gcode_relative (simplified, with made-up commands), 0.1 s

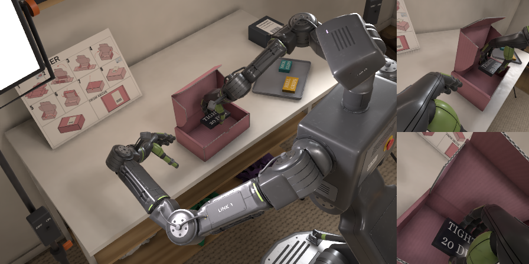R 505 6 904, 2 0 -100, 100 -8 2, 51, tips 15 14 125, 21 80 125, 4 80 125, -13 80 122, -28 77 109. L 493 224 921, -47 -56 -68, -77 64 1, 96, tips 16 12 123, 21 -106 124, 4 -106 126, -13 -107 122, -28 -104 102. Base. Camera -294 837 2017, 51 -48 -72, -74 -67 -9

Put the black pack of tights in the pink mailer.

T1 G91 G1 X1.5 Y0.5 Z-18.4 A0.0 B0.0 C0.0 S36.1
T2 G91 G1 X0.0 Y-0.3 Z0.1
